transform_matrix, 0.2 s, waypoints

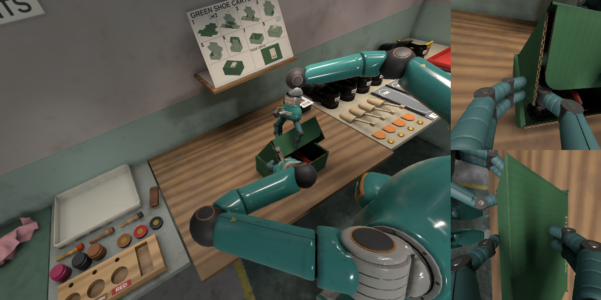R 504 -5 204, -18 28 -94, 98 2 -18, 73, tips 0 -47 146, 12 41 147, -12 45 146. L 461 88 161, 75 -22 -62, -17 -97 15, 4, tips 0 14 146, 12 -7 146, -12 -7 146. Base. Camera 26 475 824, 66 -29 -70, -52 -85 -14
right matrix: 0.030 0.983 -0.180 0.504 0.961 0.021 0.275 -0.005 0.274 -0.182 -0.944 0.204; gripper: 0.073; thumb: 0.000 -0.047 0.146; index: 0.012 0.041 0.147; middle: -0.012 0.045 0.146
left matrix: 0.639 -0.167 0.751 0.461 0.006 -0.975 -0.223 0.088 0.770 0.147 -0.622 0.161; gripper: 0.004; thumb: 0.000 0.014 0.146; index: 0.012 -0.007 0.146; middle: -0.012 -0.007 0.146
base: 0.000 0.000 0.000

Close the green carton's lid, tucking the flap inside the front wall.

right matrix: 0.034 0.981 -0.193 0.504 0.964 0.019 0.266 -0.009 0.264 -0.196 -0.944 0.203; gripper: 0.058; thumb: 0.000 -0.042 0.146; index: 0.012 0.040 0.147; middle: -0.012 0.038 0.146
left matrix: 0.639 -0.184 0.747 0.452 -0.005 -0.972 -0.236 0.090 0.770 0.147 -0.622 0.162; gripper: 0.014; thumb: 0.000 0.019 0.145; index: 0.012 -0.016 0.146; middle: -0.012 -0.016 0.146
